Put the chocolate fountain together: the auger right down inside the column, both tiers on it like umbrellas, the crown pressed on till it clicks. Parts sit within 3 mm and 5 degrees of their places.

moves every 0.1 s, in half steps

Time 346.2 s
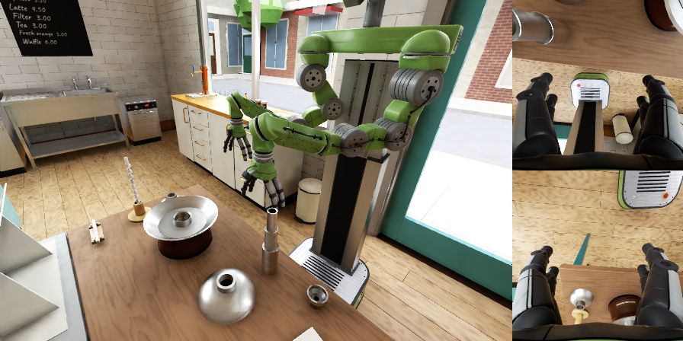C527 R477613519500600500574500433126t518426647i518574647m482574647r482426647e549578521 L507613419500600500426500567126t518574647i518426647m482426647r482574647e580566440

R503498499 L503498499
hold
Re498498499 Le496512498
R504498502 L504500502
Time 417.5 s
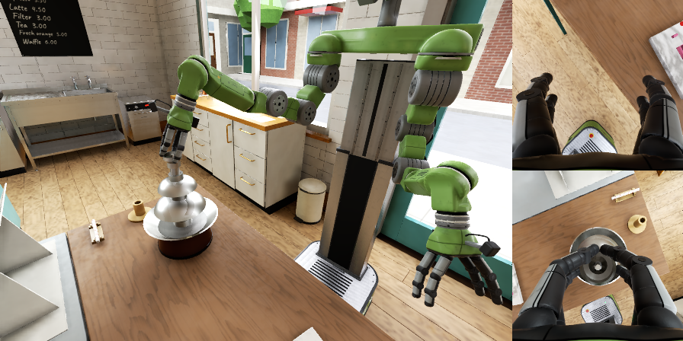C527 R433571417461591484463500593001t519496646i518512646m482534646r482467647e515541471 L612618334502587450400500495126t518574647i518426647m482426647r482574647e636592433

Rt500499499i500501500m500488497r500510498
R503496504t499499500i500498500m500496499r500504499
R503498504m500501500r500499500
Rt500498501i500500501m500502500r500499500
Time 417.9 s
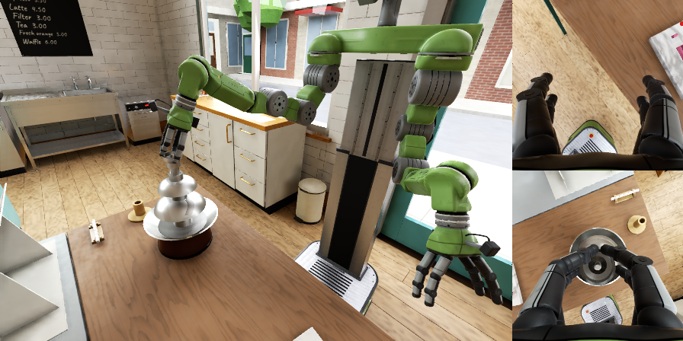C527 R433571417461591484463500593001t519495646i518512646m482534646r482465647e515541471 L612618334502587450400500495126t518574647i518426647m482426647r482574647e636592433

Rt500497500i500502500m500502500r500499500
Rt500497500i500503500m500503500r500499500
Rt500493500i500507500m500506500r500495500
Rt500482500i500515500m500511500r500490499
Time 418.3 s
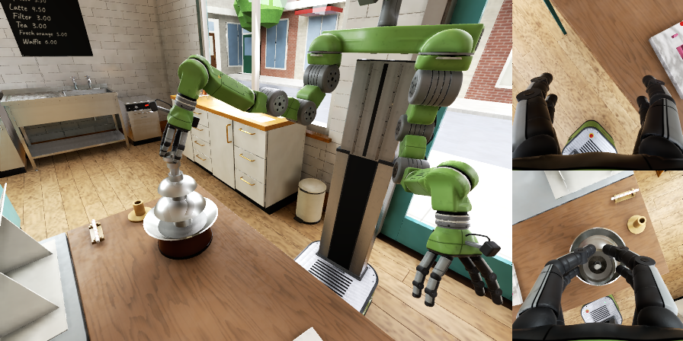C527 R433571417461591485463500593012t519488646i518517646m482539646r482461647e515541471 L612618334502587450400500495126t518574647i518426647m482426647r482574647e636592433

Rt499475500i500519500m500515500r500486499
Rt499475500i500521500m500517500r500484499
Rt500479500i500520500m500518500r500482500
Rt500481500i500519500m500518500r500482500
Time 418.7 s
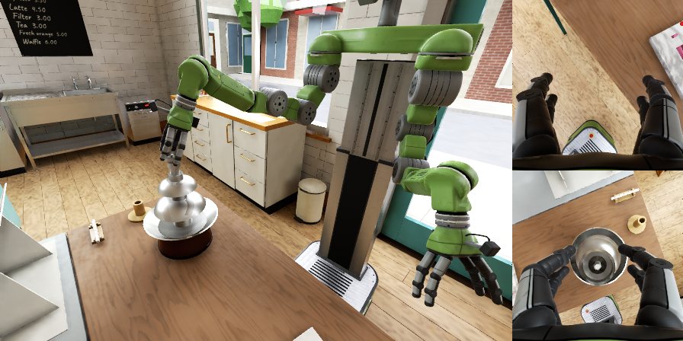C527 R433571417461591485463500593061t518461647i518538646m482556647r482445647e515541471 L612618334502587450400500495126t518574647i518426647m482426647r482574647e636592433

R504494502t500487500i500514500r500488500
R511478505m500505500r500495500
R518458509m500499500r500501500
R522440510m500496500r500503500
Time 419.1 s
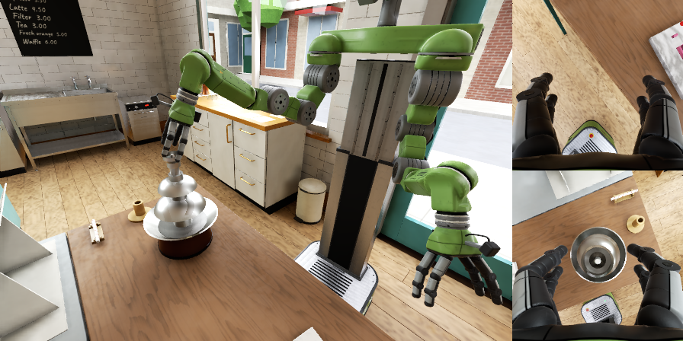C527 R435565418461591484463500593087t518448647i518551646m482567647r482434647e516540472 L612618334502587450400500495126t518574647i518426647m482426647r482574647e636592433

R522426510m500496500r500505500
R520420509m500496500r500505500
R514424507m500496500r500504500
R509438504m500496500r500504500e494464490
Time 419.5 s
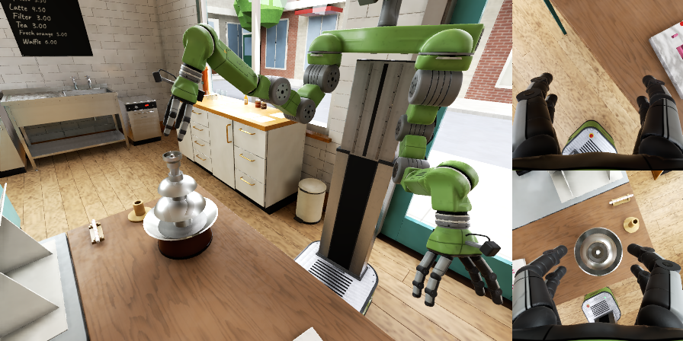C527 R439550419461591484463500593087t518448647i518552646m482561647r482440647e516531472 L612618334502587450400500495126t518574647i518426647m482426647r482574647e636592433

R505456503m500495500r500504500e494478490
R504480502m500495500r500505500
Rm500495500r500505500
R503498504m500495500r500505500
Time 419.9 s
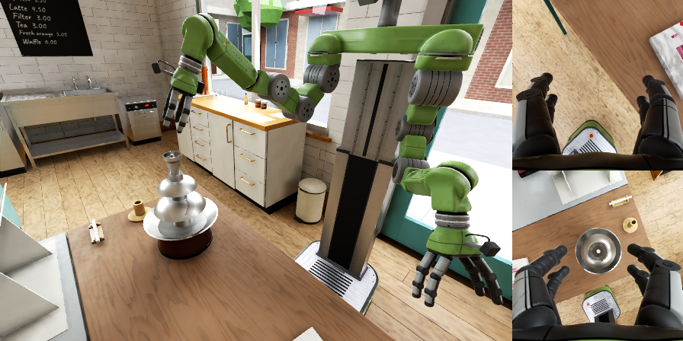C527 R439546419461591485463500593087t518448647i518552646m482556647r482445647e516528471 L612618334502587450400500495126t518574647i518426647m482426647r482574647e636592433

Rm500496500
Rm500497500
hold
hold
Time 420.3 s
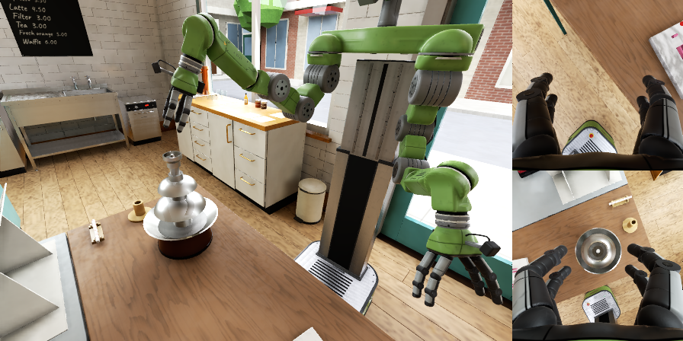C527 R439546419461591485463500593087t518448647i518552646m482553647r482448647e516528471 L612618334502587450400500495126t518574647i518426647m482426647r482574647e636592433

hold
hold
hold
hold
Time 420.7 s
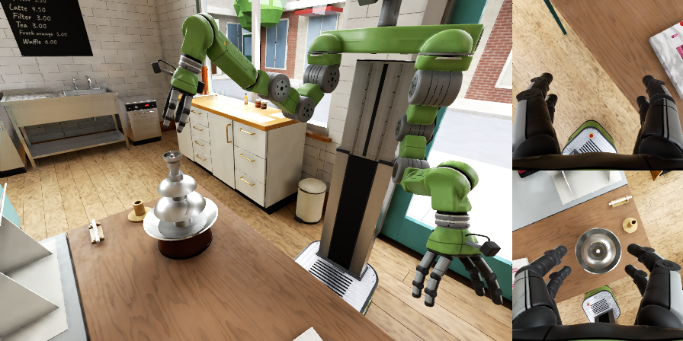C527 R439546419461591485463500593087t518448647i518552646m482552647r482448647e516528471 L612618334502587450400500495126t518574647i518426647m482426647r482574647e636592433

done
